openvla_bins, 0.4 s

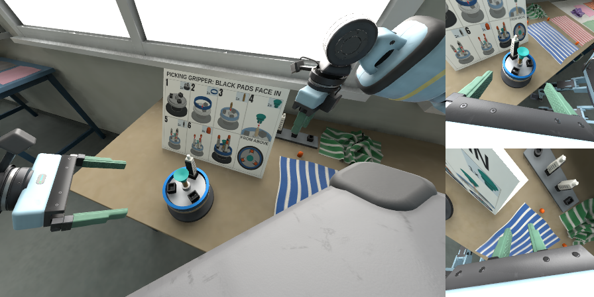R 225 -65 431, 0 64 77, 77 -48 41, 34. L -218 80 313, 72 15 68, 41 70 -59, 108. Base. Head -25 50. Camera 1280, 0 -64 -77

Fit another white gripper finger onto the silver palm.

162 107 157 128 98 91 79 128 128 128 128 128 128 251 128 128 128 128 128
